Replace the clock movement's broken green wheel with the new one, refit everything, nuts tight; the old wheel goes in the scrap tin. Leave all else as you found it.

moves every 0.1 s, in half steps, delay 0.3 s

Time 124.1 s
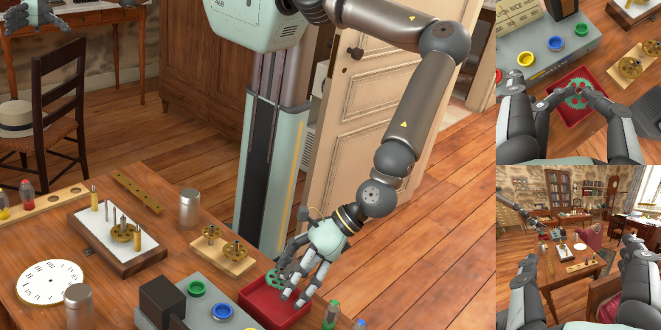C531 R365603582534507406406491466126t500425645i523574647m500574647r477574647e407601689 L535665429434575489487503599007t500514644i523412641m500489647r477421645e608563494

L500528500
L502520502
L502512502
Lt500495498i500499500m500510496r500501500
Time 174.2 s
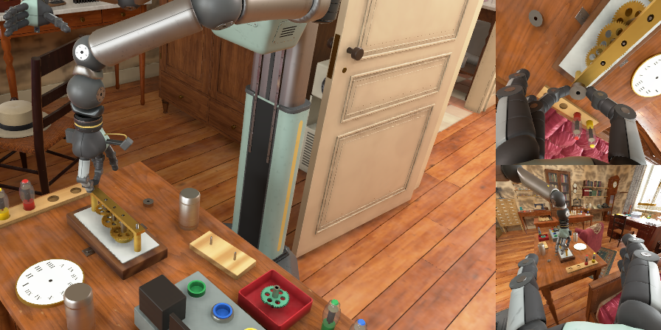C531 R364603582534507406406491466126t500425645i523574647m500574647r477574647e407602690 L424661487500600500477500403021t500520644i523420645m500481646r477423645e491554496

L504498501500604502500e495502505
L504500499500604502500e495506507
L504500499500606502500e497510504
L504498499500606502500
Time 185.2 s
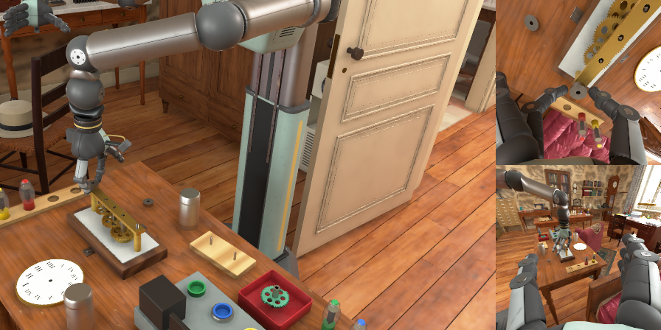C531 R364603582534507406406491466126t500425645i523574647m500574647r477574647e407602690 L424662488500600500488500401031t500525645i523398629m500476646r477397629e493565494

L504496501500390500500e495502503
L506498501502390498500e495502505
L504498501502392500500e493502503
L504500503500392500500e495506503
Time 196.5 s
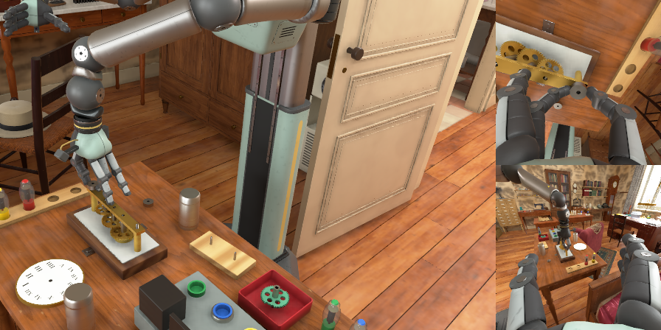C531 R364603582534507406406491466126t500425645i523574647m500574647r477574647e407602690 L424662488500600500420500560021t500520644i523422645m500482646r477414642e491555496

L504496499500602500500t500487495m500518493r500498499
L504496499502568502500t500496499m500507498r500499500
L504496499502530502500t500501500m500499500
L504496499500510500500r500501500
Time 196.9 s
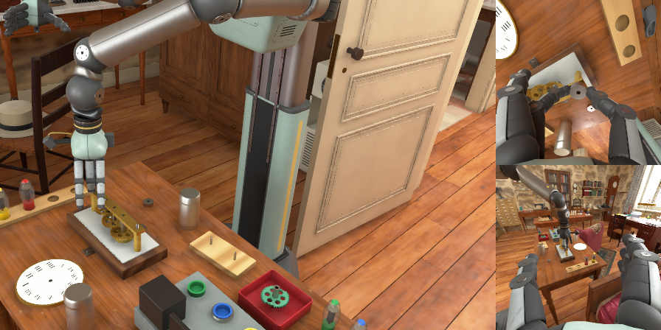C531 R364603582534507406406491466126t500425645i523574647m500574647r477574647e407602690 L423662487500600500488500599021t500520644i523422645m500482646r477414642e489552498

L504498501
Lt500500499m500499500
Lt500502500i500498499m500498500r500496498
hold
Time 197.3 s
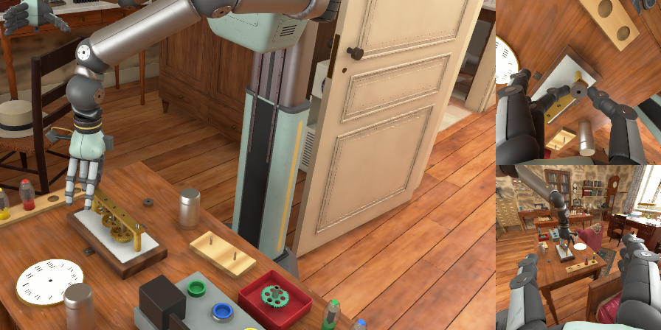C531 R364603582534507406406491466126t500425645i523574647m500574647r477574647e407602690 L424662487500600500512500599025t500523645i523422645m500480646r477416643e488549499

Lt500502500
L504498501500494500500i500494497r500492495
L504498501500456500500i500486492m500499500r500490493
L502498500500414500500t500501500i500486492r500487490
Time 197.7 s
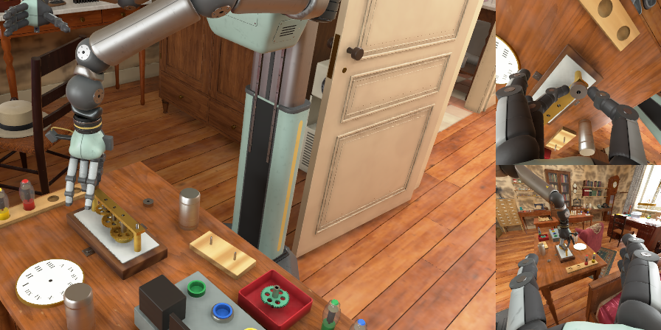C531 R364603582534507406406491466126t500425645i523574647m500574647r477574647e407602690 L424662487500600500512500599028t500524645i523420645m500478646r477415643e488549499

L502498500500396500500i500487491m500499500r500491494
L504500499500392500500i500490493r500493495
L504500501500394498500i500493494m500499500
L502498500500392498500i500494495r500493494
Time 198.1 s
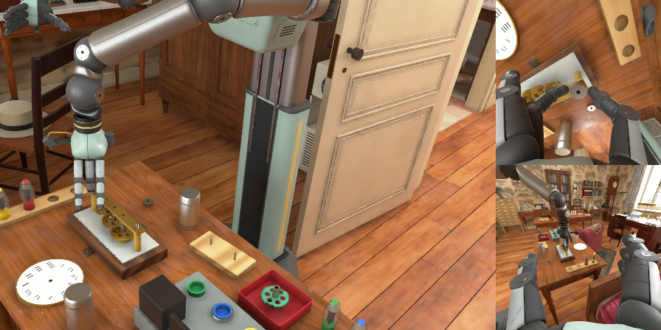C531 R364603582534507406406491466126t500425645i523574647m500574647r477574647e407602690 L423662487500600500460500592030t500525645i523406637m500477646r477407637e490553497

L502498502500392500500
L504498501500392500500
L504498501500394500500i500499499
L504498499500392498500i500499499
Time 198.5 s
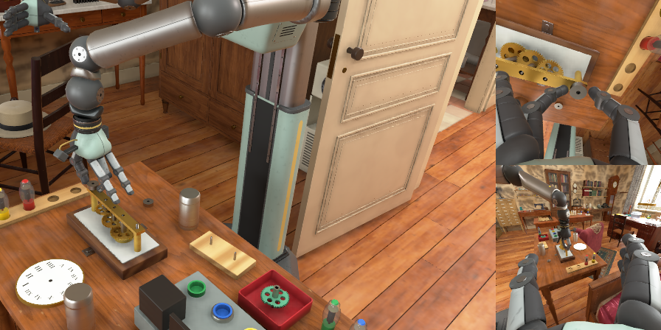C531 R364603582534507406406491466126t500425645i523574647m500574647r477574647e407602690 L423662487500600500410500543031t500525645i523399631m500476646r477401632e491558496

L504498501500394498500e495518505
L502498502500394500500e495510503
L502498502500390500500e495504503
L504500503500392500500e493496505
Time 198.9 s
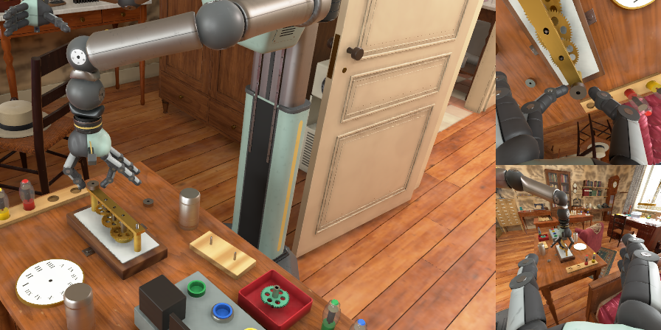C531 R364603582534507406406491466126t500425645i523574647m500574647r477574647e407602690 L424662487500600500410500456031t500525645i523398629m500476646r477398629e493565494

L504498501500390498500
L504498501500392498500e493504509
L504500501500390500500e495506503
L502496500500392500500e497498506
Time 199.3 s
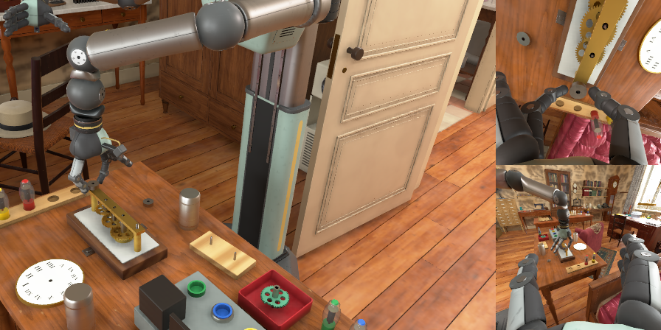C531 R364603582534507406406491466126t500425645i523574647m500574647r477574647e407602690 L424662488500600500460500408031t500525645i523397629m500476646r477398629e493564494

L506498501502394500500e495496503
L504498503500390500500
L506500501500392498500e495510505
L504500501500394500500e493498503
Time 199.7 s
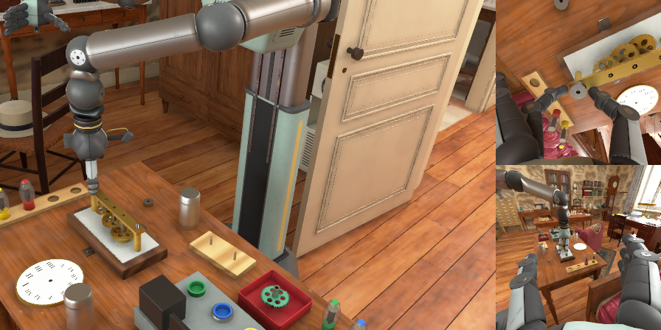C531 R364603582534507406406491466126t500425645i523574647m500574647r477574647e407602690 L424662488500600500540500408031t500525645i523397629m500476646r477398629e493565494

L502498500500392500500e495500503
L502496502500392500500e495502505
L506500503502390500500e495498503
L504498501500396500500
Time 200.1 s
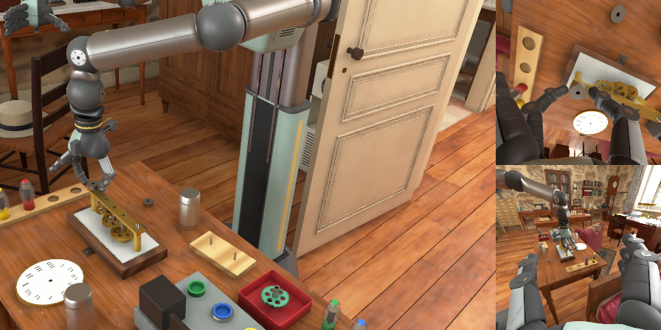C531 R364603582534507406406491466126t500425645i523574647m500574647r477574647e407602690 L424662488500600500597500475031t500525645i523397629m500476646r477398629e493565494

L504498501500430500500e495508503
L504500501500468500500
L504498501500490500500
L502496500
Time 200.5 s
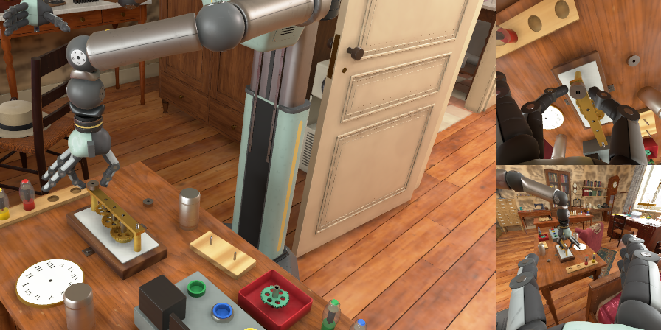C531 R364603582534507406406491466126t500425645i523574647m500574647r477574647e407602690 L424662488500600500590500543031t500525645i523397629m500476646r477398629e493566494

L504498501500500500500
Lt500499500m500501500
Lt500496500m500504500
hold
Lt500496500m500504500
Lt500496500m500499500
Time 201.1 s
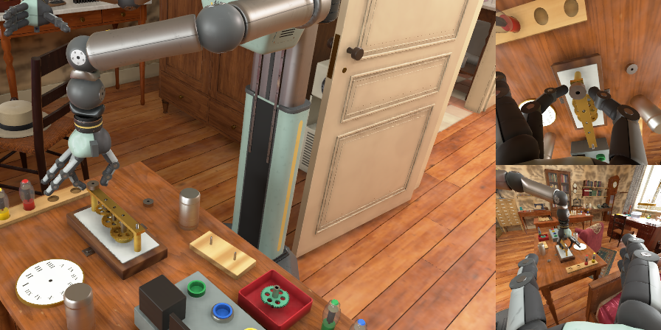C531 R364603582534507406406491466126t500425645i523574647m500574647r477574647e407602690 L424662488500600500588500547031t500525645i523397629m500476646r477398629e493566494

Lt500499500m500499500
Lt500491497i500502502m500516495r500501501
Lt500481492i500506505m500532486r500504503
Lt500473486m500541476r500507506
L504498501500508500500i500506505m500539477e495492507
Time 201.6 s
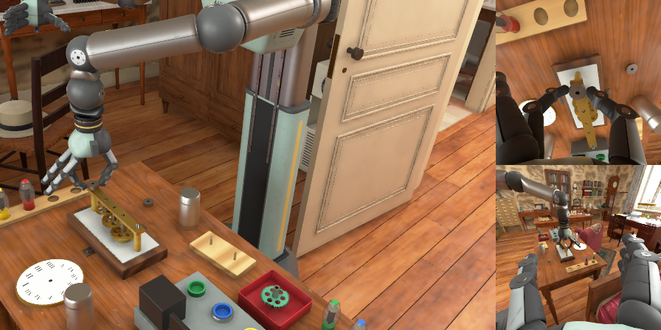C531 R364603582534507406406491466126t500425645i523574647m500574647r477574647e407602690 L424662488500600500588500547024t500521645i523398629m500479646r477398629e493566494

L506498501500520500500t500472486i500506505m500539477r500506505
L504498501500552502500t500473487i500506505r500506505
L504496501500584502500i500507505r500507505
L504496501500598500500
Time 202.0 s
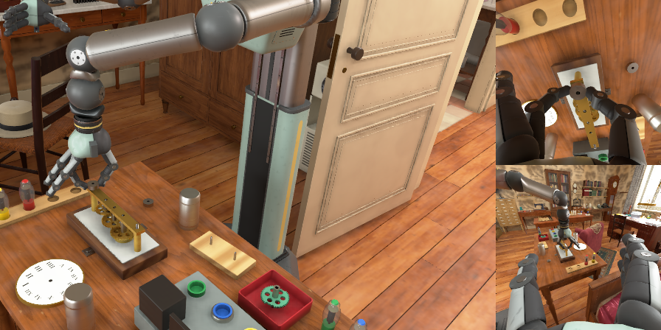C531 R364603582534507406406491466126t500425645i523574647m500574647r477574647e407602690 L424662488500600500590500543020t500519644i523403634m500481646r477403634e493565494

L504498501500600500500
L504498501500600500500i500503502r500503502e486476512
L504496501500602500500
L504496501500600500500
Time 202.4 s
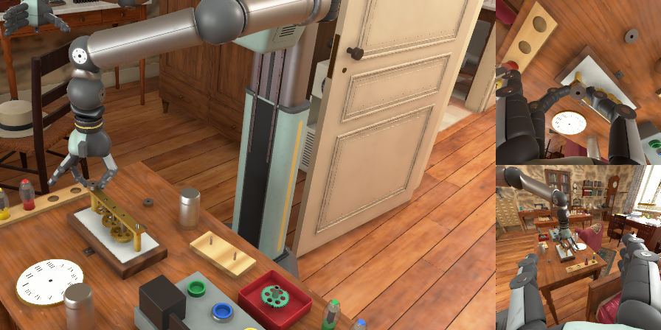C531 R364603582534507406406491466126t500425645i523574647m500574647r477574647e407602690 L424662488500600500599500484020t500519644i523411640m500481646r477410639e493562494

L504498503500600502500
L502498502500602502500e493496507
L502496502500602500500e491502507
L502496502500600500500e493506503
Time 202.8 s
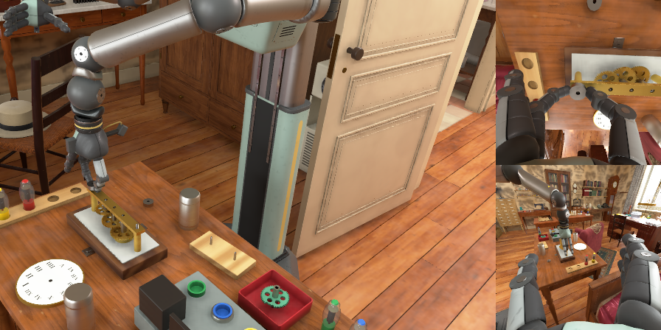C531 R364603582534507406406491466126t500425645i523574647m500574647r477574647e407602690 L424662488500600500561500421020t500519644i523413641m500481646r477412641e491556496

L502498502500600502500e498506502
L504496503500602502500e497504504
L504496503500600500500e493504505
L502498502500600500500e491504507
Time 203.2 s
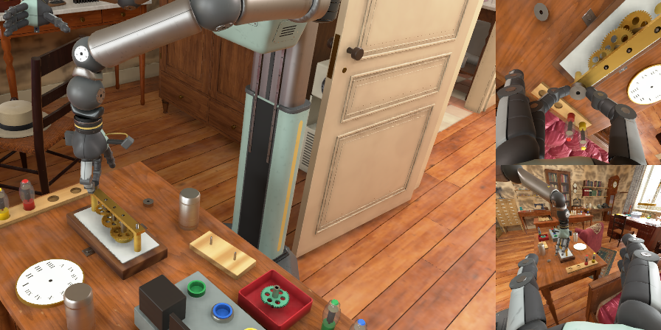C531 R364603582534507406406491466126t500425645i523574647m500574647r477574647e407602690 L424662487500600500490500401020t500519644i523413641m500481646r477413641e491555496

L504496503500602502500e497504504
L504496503500604502500e498504502
L504498503500594500500
L504498503500558500500
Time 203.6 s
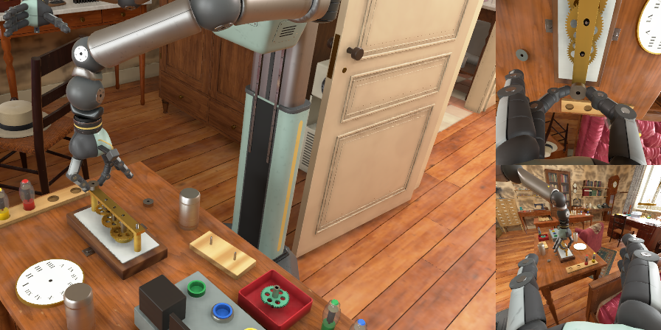C531 R364603582534507406406491466126t500425645i523574647m500574647r477574647e407602690 L424662487500600500419500442020t500519644i523413641m500482646r477413641e491555496

hold
hold
hold
L504496503500508500500e498514498
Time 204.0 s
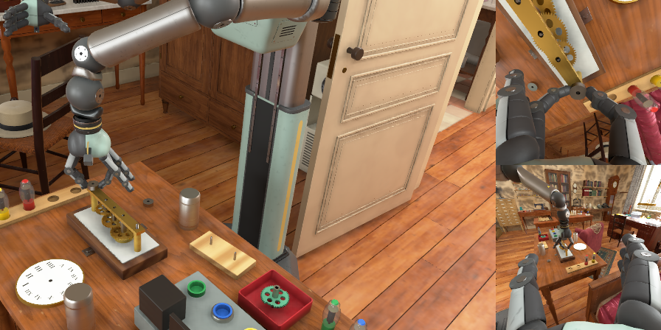C531 R364603582534507406406491466126t500425645i523574647m500574647r477574647e407602690 L423662487500600500401500483020t500519644i523413641m500481646r477413641e490554497

L504496503500518500500
L504496501502528500500
L504496501500532502500
L504496501500524502500
hold
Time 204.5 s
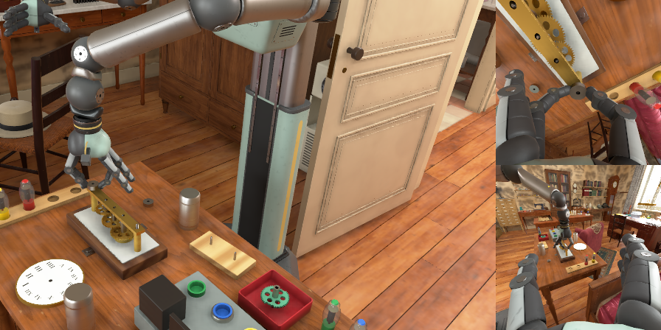C531 R364603582534507406406491466126t500425645i523574647m500574647r477574647e407602690 L424662487500600500401500490020t500519644i523413641m500481646r477413641e490555497

hold
L504496501500508500500e498514500
L504496501500518500500e498516502
L504496501500528500500
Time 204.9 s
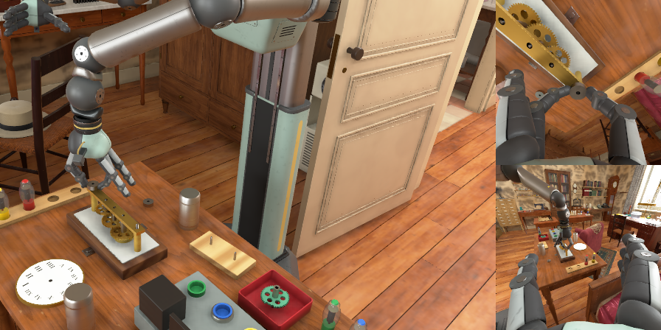C531 R364603582534507406406491466126t500425645i523574647m500574647r477574647e407602690 L423662487500600500400500506020t500519644i523413641m500481646r477413641e490554497

L504496501500536502500
L504496501500526502500
L504496501
hold
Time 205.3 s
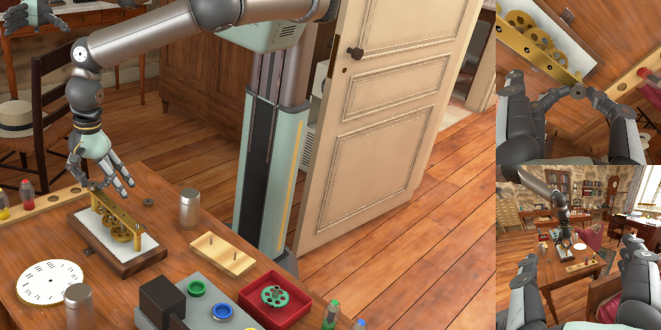C531 R364603582534507406406491466126t500425645i523574647m500574647r477574647e407602690 L423662487500600500402500520020t500519644i523413641m500481646r477413641e490555497

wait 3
L504494501
hold
hold
Lt500479491m500531485
Lt500493497m500512496
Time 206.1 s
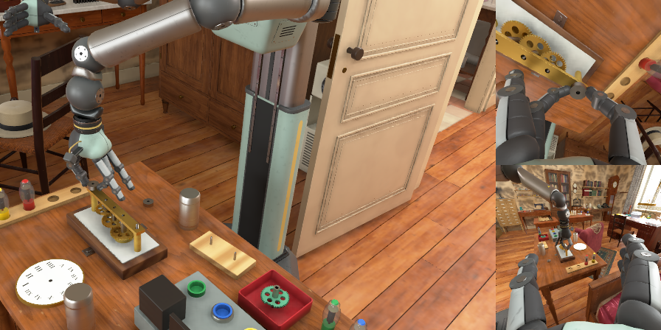C531 R364603582534507406406491466126t500425645i523574647m500574647r477574647e407602690 L423662487500600500404500527020t500519644i523413641m500481646r477413641e490555497

Lt500501500m500500501
Lm500499500
hold
Lt500500499m500500499
Lt500502500m500498499
Lt500505500i500495496m500496499r500495497
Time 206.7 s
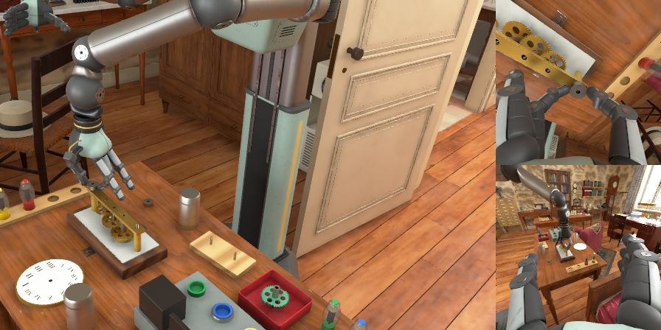C531 R364603582534507406406491466126t500425645i523574647m500574647r477574647e407602690 L423661487500600500404500528025t500522644i523413641m500479647r477413641e490554497

Lt500506500i500492494m500495500r500492494
Li500488491m500497500
L504496501t500502501i500489491m500498501r500492494
L508476501i500492493r500491493
L513458506500494500500i500495496r500493494
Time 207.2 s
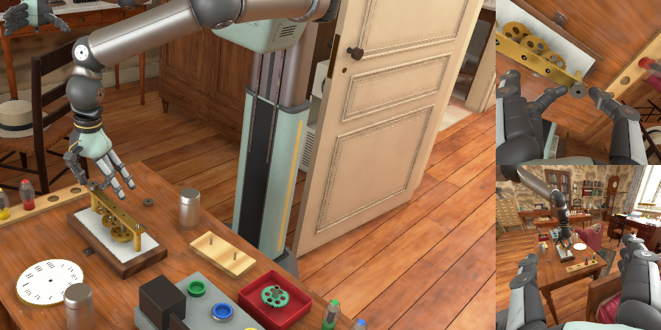C531 R364603582534507406406491466126t500425645i523574647m500574647r477574647e407602690 L424661487500600500404500528033t500526644i523408638m500475646r477408638e490554497

L533464521500460500500
L555484537500422498500i500498499r500498498
L567504540500400498500t500501500r500496497
L563518540500396500500
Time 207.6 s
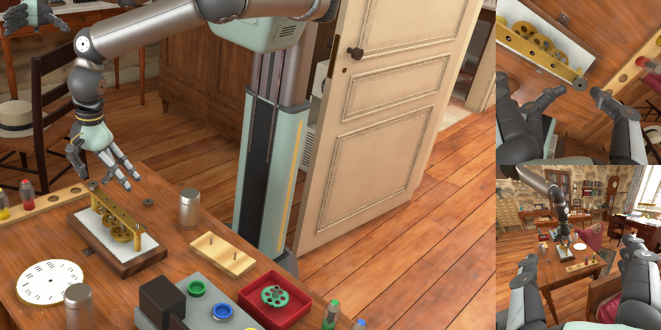C531 R364603582534507406406491466126t500425645i523574647m500574647r477574647e407602690 L425656488500600500403500523036t500528645i523398630m500474647r477399631e492551495

L557532537502394500500r500497497
L553544534502392498500r500499499
L548552532502394498500
L542554529500398498500
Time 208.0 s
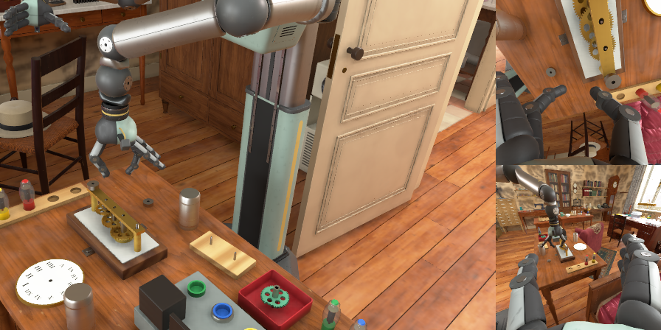C531 R364603582534507406407491466126t500425645i523574647m500574647r477574647e407602690 L438658497500600499412499453037t500528645i523398630m500474647r477398629e503554486

L539552526500406498500e517550496
L533544521500418500500e514542498
L526532514500438500500e514534498
L519522509500458500500e508524499
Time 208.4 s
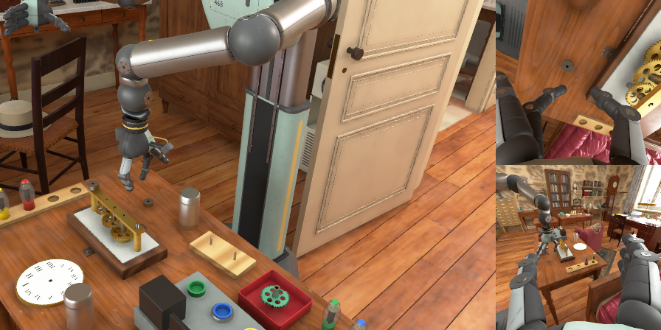C531 R364603582534507406406491466126t500425645i523574647m500574647r477574647e407602690 L447670503500600500470500405037t500528645i523398630m500474647r477397629e511566482

L511514506500472500500
L507508505500484500500
L506502503502492500500
hold
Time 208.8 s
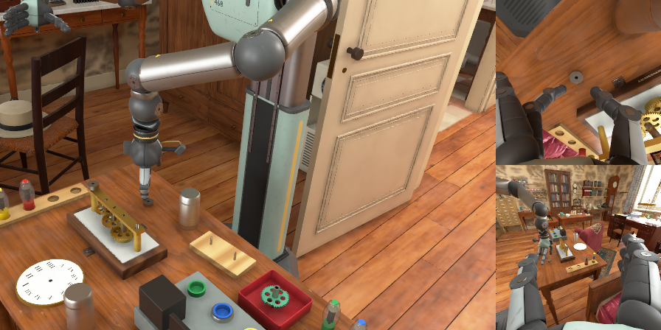C531 R364603582534507406406491466126t500425645i523574647m500574647r477574647e407602690 L452676506500600499511499401037t500528645i523398630m500474647r477397629e514574482

L504500501
hold
hold
hold
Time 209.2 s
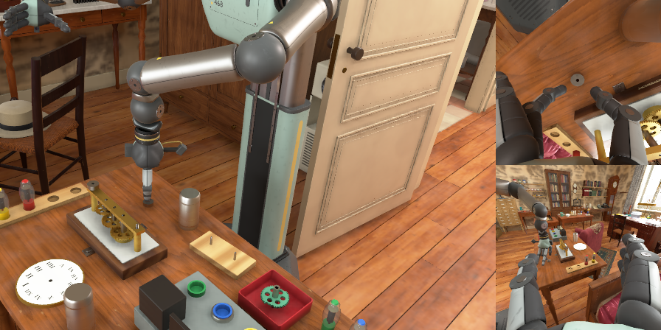C531 R364603582534507406406491466126t500425645i523574647m500574647r477574647e407602690 L452677506500600500517500401037t500528645i523398630m500474647r477397629e515575482

hold
hold
hold
L500500500
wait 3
L504514501500506500500t500499500
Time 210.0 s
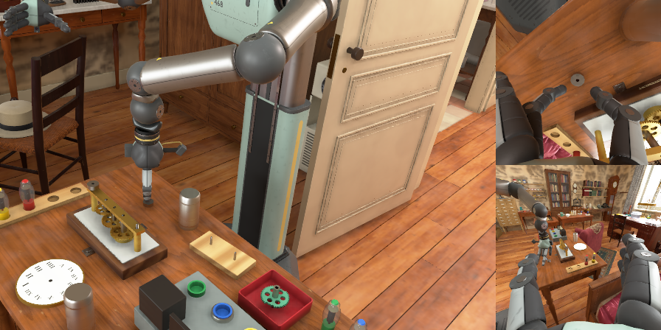C531 R364603582534507406406491466126t500425645i523574647m500574647r477574647e407602690 L452678507500600500517500401037t500528645i523398630m500474647r477397629e514575482

L506528503500510500500m500501500
L506534503500512500500
L504530501500510502500
L504526501498506502500
L504520501
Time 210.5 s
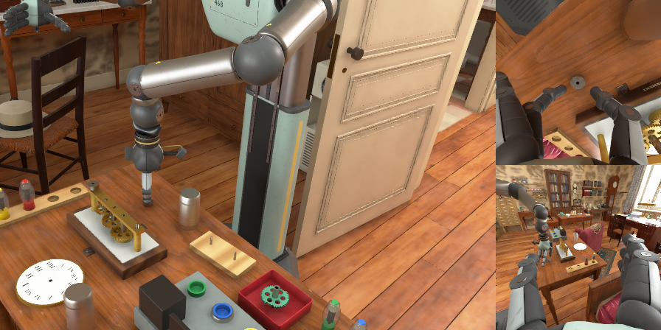C531 R364603582534507406406491466126t500425645i523574647m500574647r477574647e407602690 L452682507500600500512500401036t500528645i523398630m500474647r477397629e514578483

L504510501
L502502500
Lt500498500m500502500
Lt500494500m500505500
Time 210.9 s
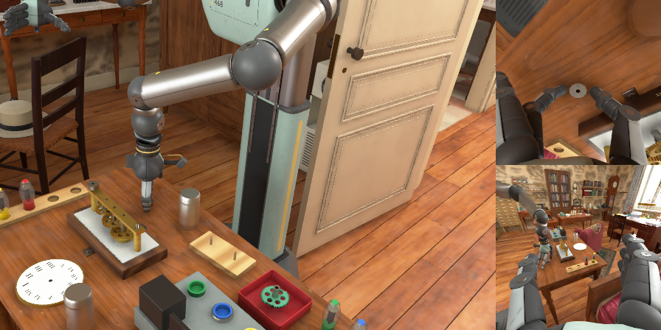C531 R364603582534507406406491466126t500425645i523574647m500574647r477574647e407602690 L453687507500600500508500400035t500528645i523398630m500474647r477397629e513580483

Lm500505500
Lm500505500
Lt500499500m500501500
Lt500494498i500501500m500508497r500502502
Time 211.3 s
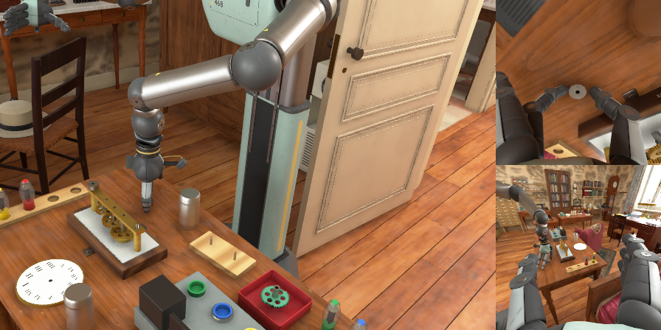C531 R364603582534507406406491466126t500425645i523574647m500574647r477574647e407602690 L453687507500600499508499400031t500526645i523398630m500477647r477397629e513580483

Lt500487496i500503503m500518493r500506505
Lt500481493i500506505m500527488
L502500500502500500500i500507505r500506505
L502492500t500482493i500507505r500506505
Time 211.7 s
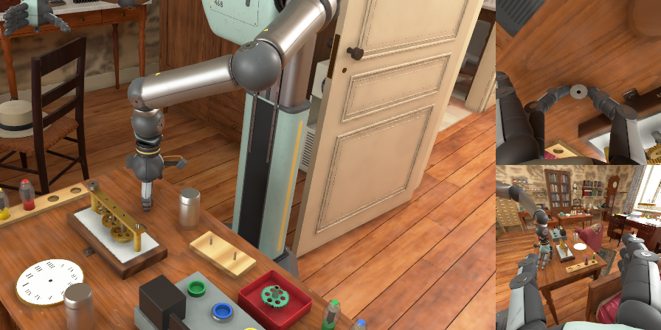C531 R364603582534507406406491466126t500425645i523574647m500574647r477574647e407602690 L453687507500600499508499400023t500522645i523401632m500482646r477399630e513580483

L502482500i500507505r500506505
L502474500i500507504r500507505
L504470501i500507504
L502476498i500506504
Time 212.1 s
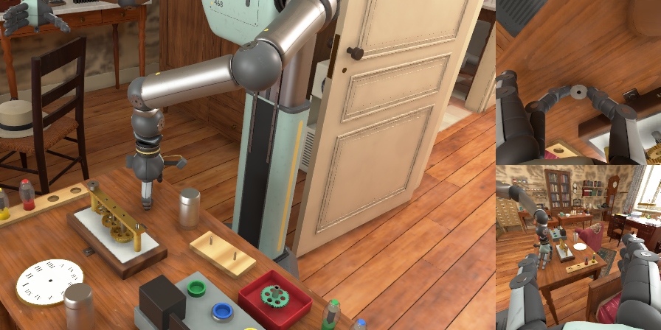C531 R364603582534507406406491466126t500425645i523574647m500574647r477574647e407602690 L452686507500600500508500400021t500521645i523408638m500482646r477406636e513579483

L502486498i500507504r500503502
Lr500504502
Li500502501
Li500501500
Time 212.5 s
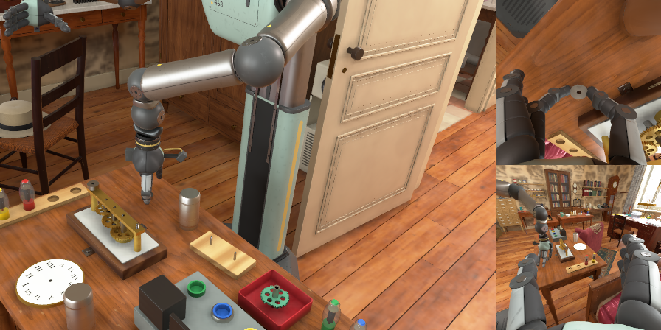C531 R364603582534507406406491466126t500425645i523574647m500574647r477574647e407602690 L453681507500600500508500400021t500521645i523415642m500482646r477411640e514577482

Li500501500r500504502
L502496498500496500500
L504480484500472500500i500503501r500505502
L505462468500444500500e516486490
L505446454500420500500r500503501e520478487
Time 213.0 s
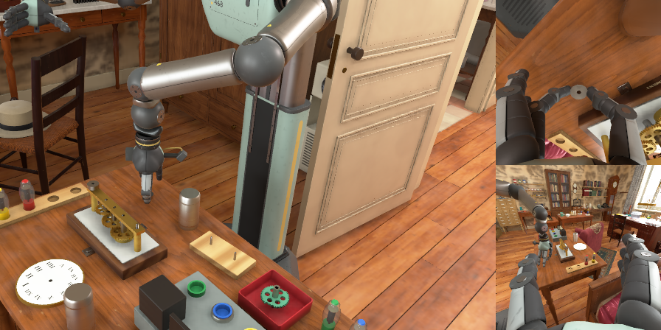C531 R364603582534507406406491466126t500425645i523574647m500574647r477574647e407602690 L453681507500600500508500400021t500521645i523420644m500482646r477416642e514577482

L506436446500404498500r500503501e518466487
L506434444500398498500e512444488
L505434442500396500500e510440489
L505438440500398500500e509434491
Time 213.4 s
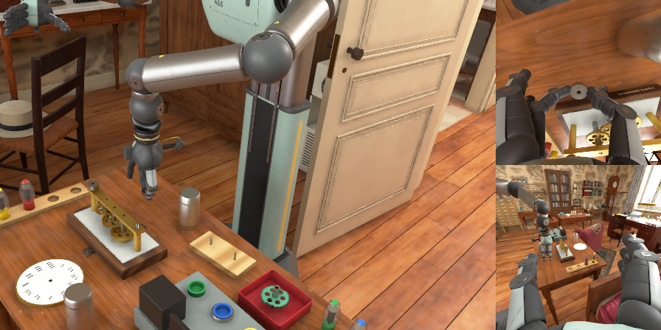C531 R364603582534507406406491466126t500425645i523574647m500574647r477574647e407602690 L453672499500600500552500415021t500521645i523422645m500482646r477421644e518574480

Re496500497 L508442436500396498500e509438495
L509450429500396498500e509450497
L508460422500396500500e510470498
L508476418500398500500e506482499
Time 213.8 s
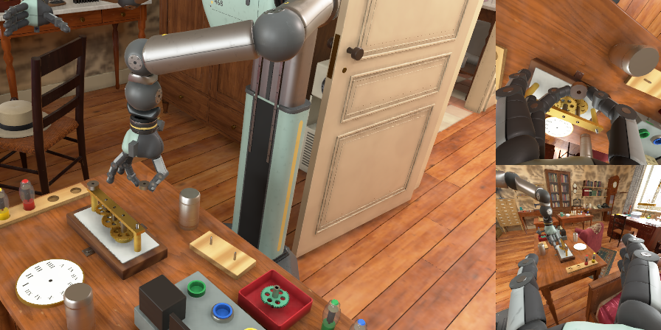C531 R364603582534507406406491466126t500425645i523574647m500574647r477574647e407601690 L454659487500600500597500475021t500521645i523422645m500482646r477422645e521561477

L509486414500398500500e500496500
L507492424500410500500e496508501
L508498436500426500500e490514502
Re497496495 L505498454500446500500
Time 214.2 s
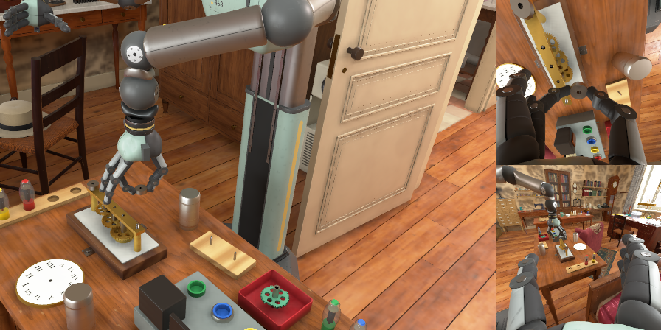C531 R364603582534507406406491466126t500425645i523574647m500574647r477574647e407602690 L455651470500600500586500550021t500521645i523422645m500482646r477422645e524554477

L505498468498462500500
L507502483498476500500
L502496490498488500500
L505500497500494500500
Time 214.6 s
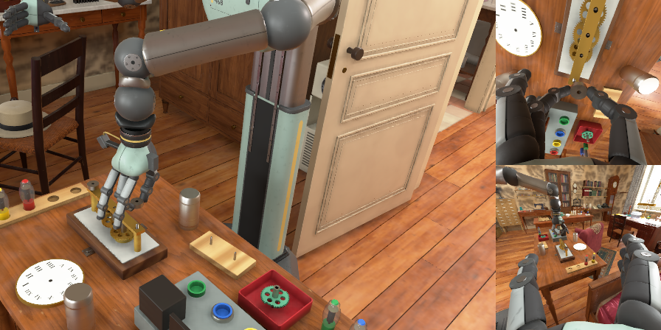C531 R364603582534507406406492466126t500425645i523574647m500574647r477574647e407602690 L456651457500600500549500587021t500521644i523422645m500482646r477422645e523556477

hold
hold
L502498500
hold
